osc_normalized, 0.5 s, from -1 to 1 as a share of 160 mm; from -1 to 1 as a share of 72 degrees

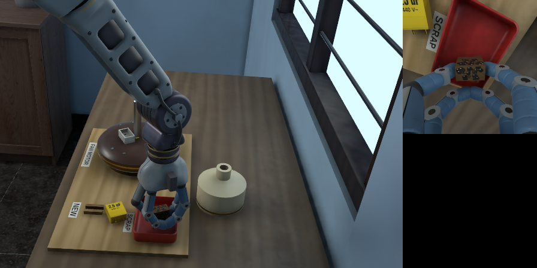R 744 254 877, 2 -5 -100, 91 42 0, 29, tips 18 -22 146, 18 23 147, -18 4 142, -18 -5 142. Camera 766 -454 1523, 5 85 -53, 100 -1 7

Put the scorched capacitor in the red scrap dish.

[0.003, -0.002, -0.018, 0.000, 0.000, 0.000, 0.56, 0.000, -0.235, 0.129, 0.000, 0.334, 0.228, 0.000, 0.235, 0.178, 0.000, -0.234, 0.178]
